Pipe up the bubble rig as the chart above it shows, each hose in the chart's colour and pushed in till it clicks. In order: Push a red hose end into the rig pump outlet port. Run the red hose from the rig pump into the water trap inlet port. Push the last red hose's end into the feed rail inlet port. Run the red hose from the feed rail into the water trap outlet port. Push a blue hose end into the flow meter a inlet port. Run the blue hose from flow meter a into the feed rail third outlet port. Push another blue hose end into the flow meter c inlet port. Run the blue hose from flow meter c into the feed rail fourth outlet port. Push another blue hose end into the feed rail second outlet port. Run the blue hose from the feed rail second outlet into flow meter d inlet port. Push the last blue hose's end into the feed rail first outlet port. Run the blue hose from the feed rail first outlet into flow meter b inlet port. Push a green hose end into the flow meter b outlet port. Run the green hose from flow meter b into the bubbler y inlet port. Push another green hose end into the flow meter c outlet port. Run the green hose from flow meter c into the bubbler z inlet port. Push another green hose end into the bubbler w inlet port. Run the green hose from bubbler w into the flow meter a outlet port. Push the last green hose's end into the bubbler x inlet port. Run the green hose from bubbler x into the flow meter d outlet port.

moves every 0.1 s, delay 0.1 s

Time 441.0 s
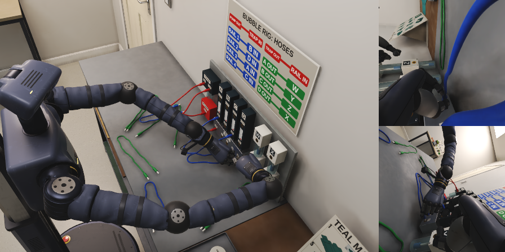C545 R555751440516580558433466566012t517529606i517566608m507544574r490540566l478539559e494720371 L548779473566568532457500590000t516464624i516443625m506455563r489456555l478458551e439719513

L502501502t502485495
L503501503i502514495
L504500504t501484495i502516494
L505500505t501481493i503519492
L505500506t501478491i504522490
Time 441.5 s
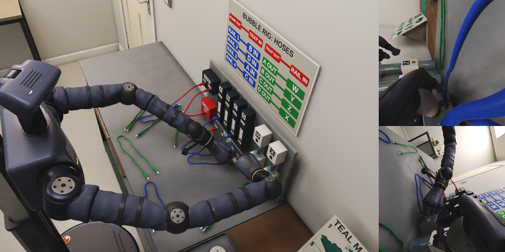C545 R555751440516580558433466566012t517529606i517566608m507544574r490540566l478539559e494720371 L548779473566568531457500590000t518463624i516443625m506455563r489456555l478458551e439719512

L505501506t501475489i505525488
L505501506t501472487i505528486
Lt501469484i505531483
R501501501 L504500506i506531483
Lt501470485
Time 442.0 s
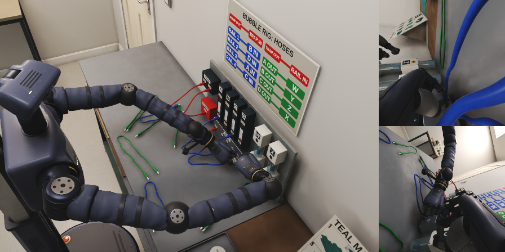C545 R555751440516580558433466566012t517529606i517566608m507544574r490540566l478539559e494720371 L549779473566568531457500590000t519462623i517443625m506455563r489456555l478458551e440719511

hold
hold
hold
L501500503t501473487i506529485
L499500500t500487495i502514495
